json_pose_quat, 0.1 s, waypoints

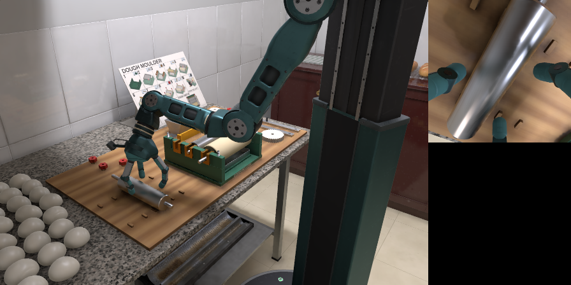R 403 -292 64, 0 0 -100, -92 -39 0, 84, tips 0 -50 153, 44 25 153, -43 25 153. Base. Camera 639 608 644, -42 -79 -44, -88 47 -1
{"arm": {"position": [0.403, -0.292, 0.064], "rotation": [0.000, 0.834, -0.552, -0.002], "gripper": 0.084, "thumb": [0.000, -0.050, 0.153], "index": [0.044, 0.025, 0.153], "middle": [-0.043, 0.025, 0.153]}, "base": [0.000, 0.000, 0.000]}

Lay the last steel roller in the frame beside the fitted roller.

{"arm": {"position": [0.403, -0.292, 0.040], "rotation": [0.000, 0.834, -0.552, -0.001], "thumb": [0.000, -0.051, 0.153]}}
